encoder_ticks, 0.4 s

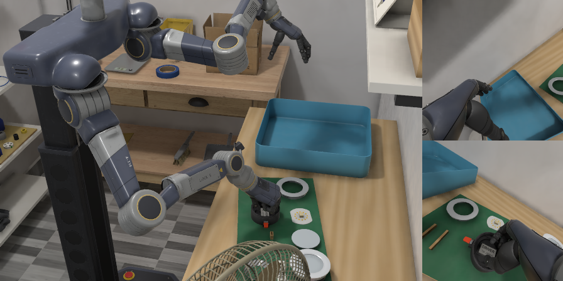R joints 32 48 -94 87 25 -53 61, 506 -6 867, -6 22 -97, 98 17 -2, 16, tips 15 25 124, 15 68 125, 6 43 74, -10 40 66, -22 39 59. L joints -12 93 71 91 -57 -100 -71, 512 400 1181, 0 0 -100, -100 0 0, 96, tips 15 12 123, 21 -106 124, 4 -106 125, -13 -107 122, -28 -104 102. Torso joints 661. Base. Camera 650 -1193 1839, -21 82 -52, 97 23 -2
2418,2595,982,3035,2338,1441,2739,16,15,25,124,15,68,125,6,43,74,-10,40,66,-22,39,59,1915,3111,2853,3086,1400,913,1237,96,15,12,123,21,-106,124,4,-106,125,-13,-107,122,-28,-104,102,661,0,0,2048

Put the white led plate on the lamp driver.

2418,2602,989,3048,2346,1426,2737,16,15,25,124,15,68,125,6,43,74,-10,40,66,-21,39,59,1915,3111,2853,3087,1400,913,1237,96,15,12,123,21,-106,124,4,-106,125,-13,-107,122,-28,-104,102,661,0,0,2048
